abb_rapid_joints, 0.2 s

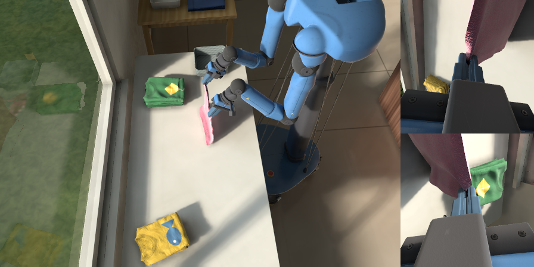R joints -29 1 132 -17 -100 -69, 474 -72 246, 59 0 -81, 81 0 59, 4. L joints -14 -3 137 -8 -98 -80, 474 150 247, 58 0 -81, -81 0 -58, 6. Torso joints 717. Base. Camera 602 1234 1676, -3 -56 -83, -99 13 -5
T_ROB_R: MoveAbsJ [-28.6,0.6,132.0,-16.7,-99.8,-69.1], vmax, fine, tool0;
T_ROB_R: g_MoveTo 4.0;
T_ROB_L: MoveAbsJ [-14.0,-3.3,136.6,-8.2,-98.4,-79.6], vmax, fine, tool0;
T_ROB_L: g_MoveTo 5.5;
Set_torso [717.5];
Set_base [0.0,0.0,0.0];

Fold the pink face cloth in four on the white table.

T_ROB_R: MoveAbsJ [-29.9,-2.2,132.4,-16.1,-100.8,-67.3], vmax, fine, tool0;
T_ROB_R: g_MoveTo 0.0;
T_ROB_L: MoveAbsJ [-14.7,-6.8,137.2,-8.2,-98.4,-78.9], vmax, fine, tool0;
T_ROB_L: g_MoveTo 6.8;
Set_base [-0.1,0.0,0.0];
